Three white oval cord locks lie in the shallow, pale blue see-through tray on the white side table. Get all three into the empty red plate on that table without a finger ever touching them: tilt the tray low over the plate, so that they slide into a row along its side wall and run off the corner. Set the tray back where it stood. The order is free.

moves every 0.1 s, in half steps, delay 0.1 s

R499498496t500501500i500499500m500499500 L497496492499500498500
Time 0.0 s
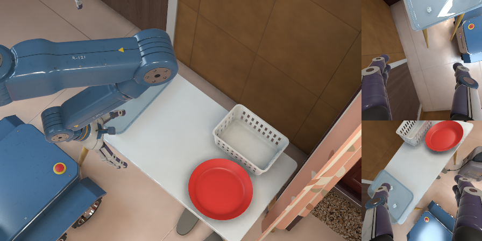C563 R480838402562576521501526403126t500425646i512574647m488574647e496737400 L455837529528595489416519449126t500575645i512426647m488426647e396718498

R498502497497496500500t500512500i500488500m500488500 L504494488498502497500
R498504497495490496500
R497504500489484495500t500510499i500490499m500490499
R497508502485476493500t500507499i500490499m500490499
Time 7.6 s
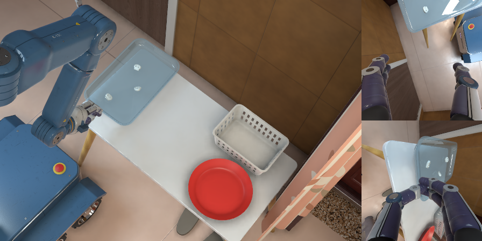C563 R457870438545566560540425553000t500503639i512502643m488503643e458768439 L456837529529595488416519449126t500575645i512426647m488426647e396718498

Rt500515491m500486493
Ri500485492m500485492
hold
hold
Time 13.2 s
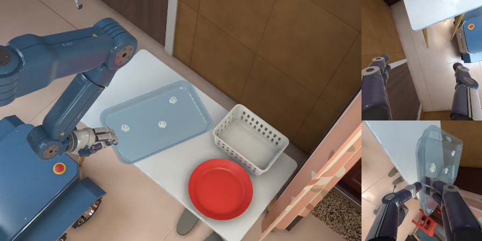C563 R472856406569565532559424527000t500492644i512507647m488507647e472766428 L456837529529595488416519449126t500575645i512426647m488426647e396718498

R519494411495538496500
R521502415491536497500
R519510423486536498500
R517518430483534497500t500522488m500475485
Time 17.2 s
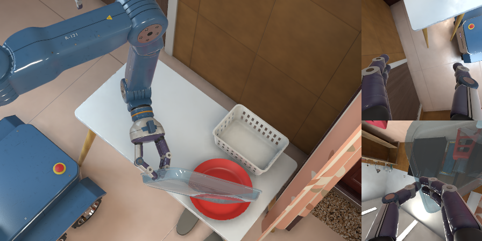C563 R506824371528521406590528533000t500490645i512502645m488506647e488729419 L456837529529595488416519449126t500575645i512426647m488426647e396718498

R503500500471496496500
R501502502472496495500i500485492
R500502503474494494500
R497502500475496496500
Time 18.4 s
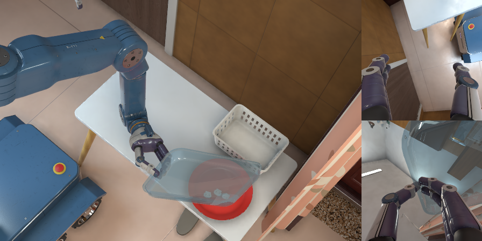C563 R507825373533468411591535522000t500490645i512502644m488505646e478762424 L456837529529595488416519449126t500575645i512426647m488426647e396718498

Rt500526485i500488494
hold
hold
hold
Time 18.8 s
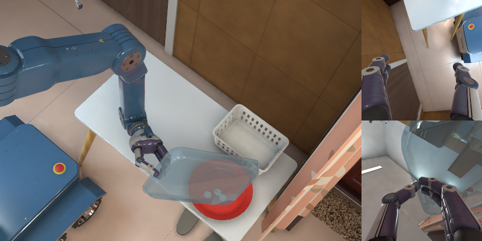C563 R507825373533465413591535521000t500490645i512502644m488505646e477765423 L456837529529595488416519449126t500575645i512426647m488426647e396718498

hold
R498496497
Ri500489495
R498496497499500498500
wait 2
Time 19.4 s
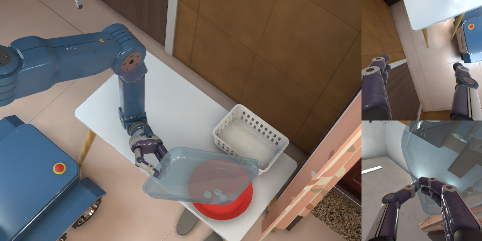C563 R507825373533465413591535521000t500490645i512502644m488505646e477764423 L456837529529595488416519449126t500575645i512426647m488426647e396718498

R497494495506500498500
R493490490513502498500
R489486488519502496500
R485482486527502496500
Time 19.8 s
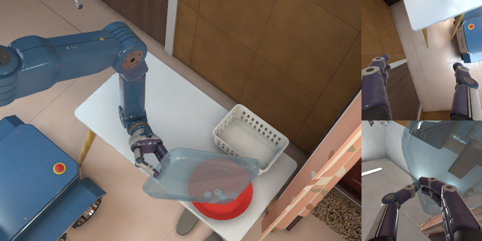C563 R506824372533468411592534522000t500490645i512502644m488505646e478762424 L456837529529595488416519449126t500575645i512426647m488426647e396718498

R482478481533502494500t500527484i500490496m500475485
R481476479537502494500
R478476479539502493500
R479478480539500493500
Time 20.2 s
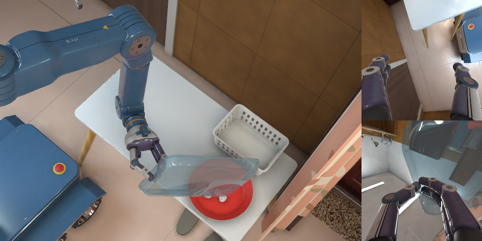C563 R503821369531488406593525528000t500490645i512502645m488505646e483747425 L456837529529595488416519449126t500575645i512426647m488426647e396718498

R478482486539498493500
R475488493539494493500
R475496506538490491500
R476502514535488490500
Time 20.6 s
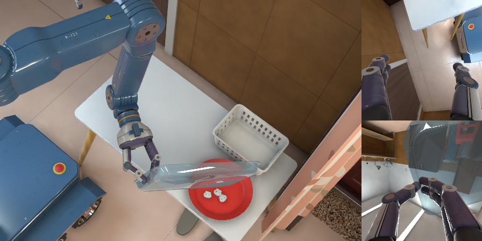C563 R498819367533513407593512535000t500490645i512502645m488505646e487730422 L456837529529595488416519449126t500575645i512426647m488426647e396718498

R476508524532484490500
R475512527532482490500
R473516531532480490500
R476516532532480490500
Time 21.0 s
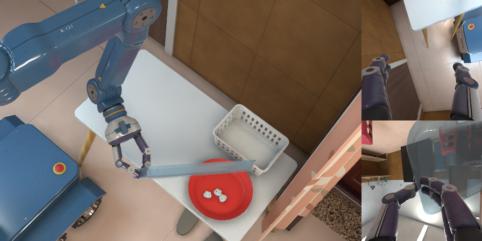C563 R494821372545533417588496547000t500490645i512503645m488506646e483724426 L456837529529595488416519449126t500575645i512426647m488426647e396718498

R476518532533480492500
R475518530533480492500
R475518530533478492500
R473520531533478492500
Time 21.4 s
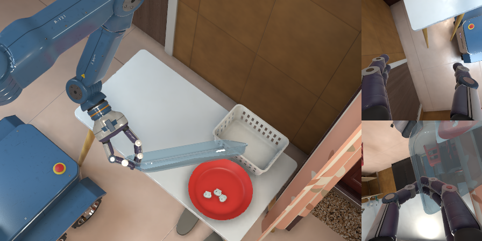C563 R489825380559547434580479556000t500491645i512503646m488506647e475723436 L456837529529595488416519449126t500575645i512426647m488426647e396718498

R473520531531478493500
R474522533533478494500i500486494
R474526536533478494500
R472532537534476496500
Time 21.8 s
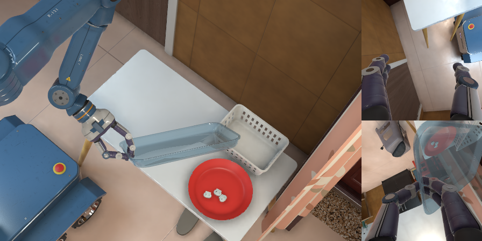C563 R484830388570557456569462562000t500491644i512505647m488506647e466729445 L456837529529595488416519449126t500575645i512426647m488426647e396718498

R469536539532476497500t500524485i500484492
R468538542532476500500
R468540545530474501500
R469540546531474503500
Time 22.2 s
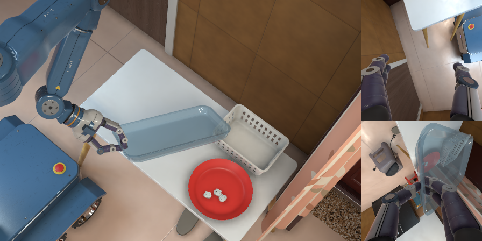C563 R479838398576563482558447562000t500492644i512506647m488506647e458740449 L456837529529595488416519449126t500575645i512426647m488426647e396718498

R470540545531476503500t500523486i500482490m500473483
R470542545531476505500
R470544548531474505500
R470544548531474505500
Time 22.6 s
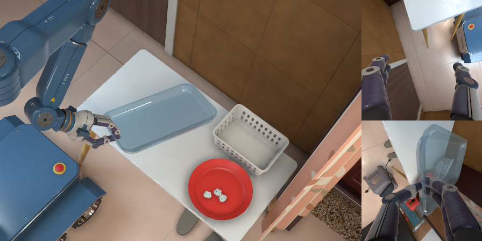C563 R473847409575566510549435559000t500492643i512507647m488507647e456752448 L456837529529595488416519449126t500575645i512426647m488426647e396718498

R469546551530472508500t500522488i500480490
R469552553528472512500
R468562556524472513500
R466572560521470512500
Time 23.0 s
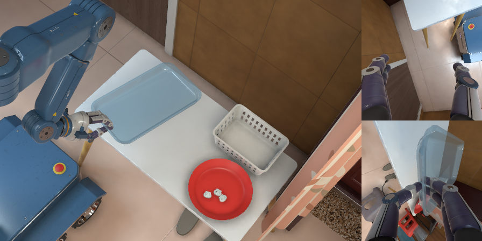C563 R466857421566566537543427553000t500492643i512507648m488507647e458762442 L456837529529595488416519449126t500575645i512426647m488426647e396718498

R467578562518472512500
R470578555512474511500
R478574542507480510500i500479489
R490560524500488507500
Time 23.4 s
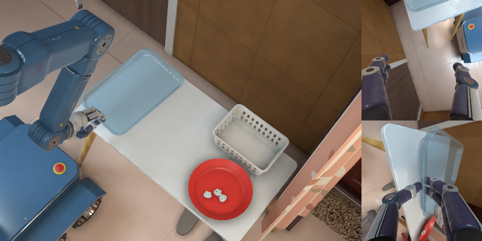C563 R459873434551565556540424551000t500492643i512507648m488506647e457772437 L456837529529595488416519449126t500575645i512426647m488426647e396718498

R497542509493492507500
R500524503489494508500
R500512500489498505500
R499508498491500504500t500521488i500478488
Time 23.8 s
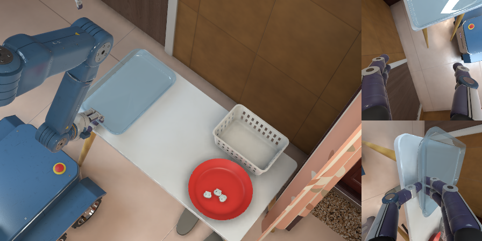C563 R457883437543570557541428557000t500492643i512507648m488506647e457775435 L456837529529595488416519449126t500575645i512426647m488426647e396718498

R499504498
hold
hold
R499500498501498504500t500511495i500489495m500486493
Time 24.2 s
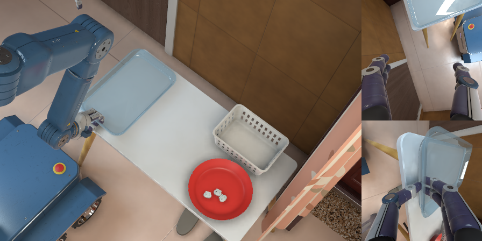C563 R457884437542573554542432560000t500492643i512507648m488506646e457773436 L456837529529595488416519449126t500575645i512426647m488426647e396718498

R499496498t500500501i500499500m500499500
R498488497502500503500t500498500i500502500m500502500
R497480495t500496500i500504500m500504500
R493470490502500499500t500489500i500513499m500512499
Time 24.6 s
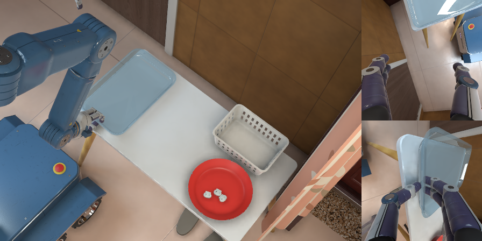C563 R457883437539574555544432559002t500490644i512509648m488508647e458772436 L456837529529595488416519449126t500575645i512426647m488426647e396718498

R490462485t500474500i500521497m500520498
R486452480t500471500i500527498m500528499
R482442474t500482500i500520499m500521500
R473436465t500493501
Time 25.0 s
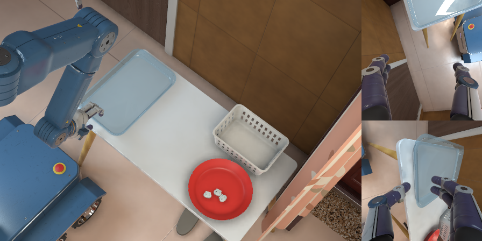C563 R455874434540573555543432559050t500464645i512532646m488530646e459768438 L456837529529595488416519449126t500575645i512426647m488426647e396718498

R470434460t500499501i500504501
R470440460i500501500
R474454467
R483476480
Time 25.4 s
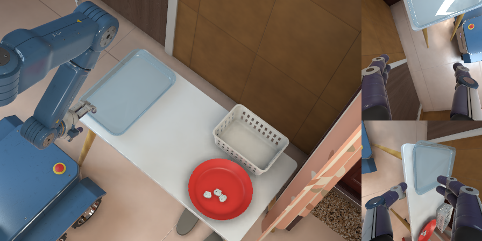C563 R450861427540574555543432560060t500461646i512538647m488538646e460765439 L456837529529595488416519449126t500575645i512426647m488426647e396718498

R493490490
R498498497
hold
hold
hold
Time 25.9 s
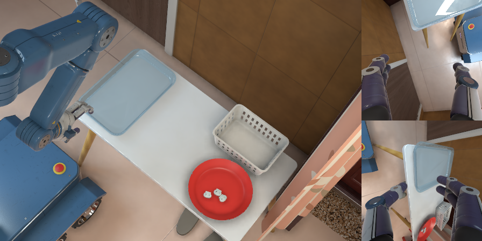C563 R448859426540573555543432559060t500461646i512538646m488538646e459765440 L456837529529595488416519449126t500575645i512426647m488426647e396718498

R498502497
hold
hold
hold
hold
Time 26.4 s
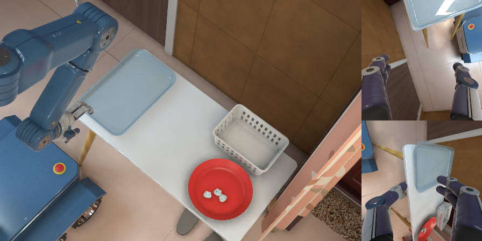C563 R448859425540573555543432559060t500461646i512538646m488538646e459766439 L456837529529595488416519449126t500575645i512426647m488426647e396718498

hold
hold
hold
hold
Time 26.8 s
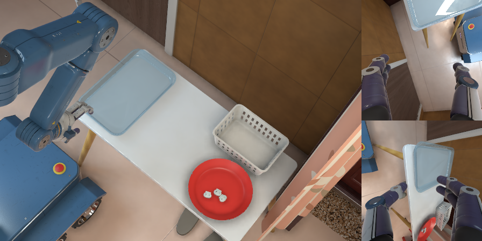C563 R448859425540573555543432559060t500461646i512538646m488538646e459766439 L456837529529595488416519449126t500575645i512426647m488426647e396718498

hold
hold
hold
hold
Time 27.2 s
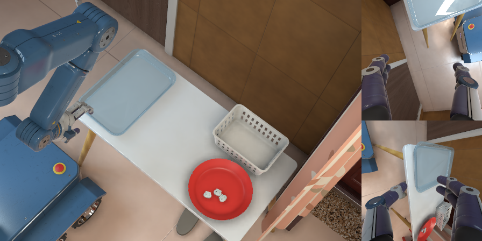C563 R448859425540573555543432559060t500461646i512538646m488538646e459766439 L456837529529595488416519449126t500575645i512426647m488426647e396718498

done
